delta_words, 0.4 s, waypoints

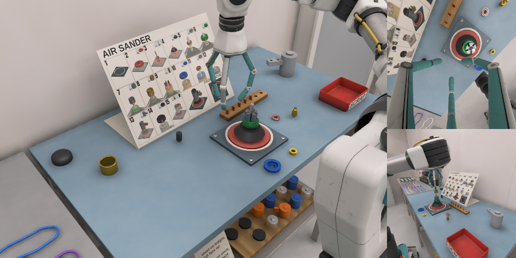R 88 542 818, 0 100 0, 69 -1 -72, 59, tips 0 -36 200, 31 18 200, -31 18 199. Base. Camera 705, -1 62 79, 100 1 0

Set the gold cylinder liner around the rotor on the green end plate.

R left 165 down 23 near 53 ccw 8t500500500i499500500m500500500
